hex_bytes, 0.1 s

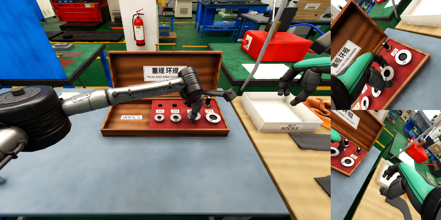R 355 244 340, 0 100 0, 5 0 100, 32, tips 15 23 124, 24 70 125, 6 70 125, -10 40 66, -21 40 59. L 113 386 415, 0 100 0, -34 0 -94, 44, tips 15 -15 125, 23 -74 126, 6 -75 126, -10 -42 56, -22 -42 51. Base. Head 0 33. Camera 449, 0 66 75, 100 0 0

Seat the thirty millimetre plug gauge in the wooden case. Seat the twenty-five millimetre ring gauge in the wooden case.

800800800800800800AC4800800800800800800800800800800800800800800800802801822800800800B05800800800800800800800800800800800800800800800800800800800800
